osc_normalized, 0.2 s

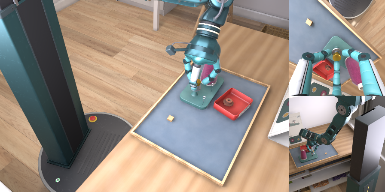R 459 5 848, 0 1 -100, 16 99 0, 34, tips 0 -25 152, 22 12 152, -22 13 152. Base. Camera 473 -587 1368, -21 67 -72, 96 29 -1

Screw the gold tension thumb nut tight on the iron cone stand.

[0.000, -0.006, 0.003, -0.009, 0.000, 0.639, 0.53, 0.000, 0.000, 0.000, 0.000, 0.000, 0.000, 0.000, 0.000, 0.000, 0.000, 0.000, 0.000]
